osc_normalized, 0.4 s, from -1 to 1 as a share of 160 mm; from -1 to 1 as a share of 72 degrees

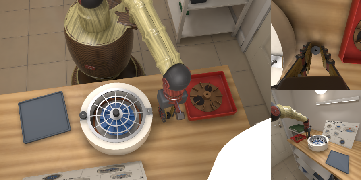R 505 470 36, 0 0 -100, -52 85 0, 25. Camera 942 459 1025, -45 -12 -88, -25 97 0

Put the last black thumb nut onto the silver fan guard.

[0.001, -0.014, 0.387, 0.000, 0.000, 0.000, 0.77]
